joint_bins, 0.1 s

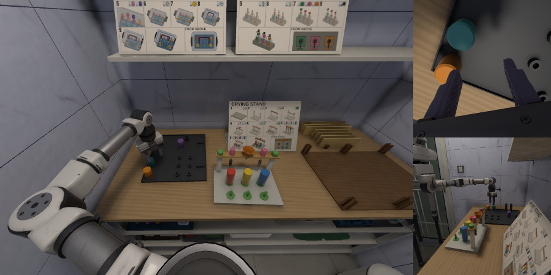R joints -72 89 87 90 91 93 122, 738 255 105, 0 0 -100, 64 -77 0, 52. Torso joints 634. Base. Camera 255 -1 635, 76 -1 -65, -1 -100 0

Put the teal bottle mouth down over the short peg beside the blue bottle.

129 128 129 120 129 127 135 121 128 128 128 128
